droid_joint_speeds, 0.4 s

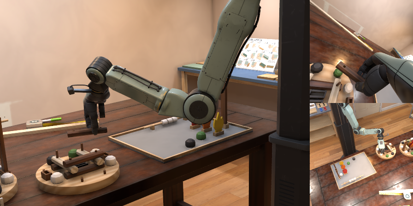R joints -31 15 100 -31 -94 51, 597 203 1047, 0 -1 -100, 89 -46 0, 19, tips 20 37 148, 30 76 149, 8 75 150, -14 52 68. Torso joints 831. Base. Camera -618 1059 1504, 70 -67 -25, -70 -71 -5

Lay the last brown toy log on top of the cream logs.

[-0.15, 0.07, -0.08, 0.20, 0.23, -0.40, 0.96, 0.000, 0.000, 0.000, 0.000, 0.000, 0.000, 0.000, 0.000, 0.000, 0.000, 0.000, 0.000, 0.000, 0.000, 0.000, 0.000]
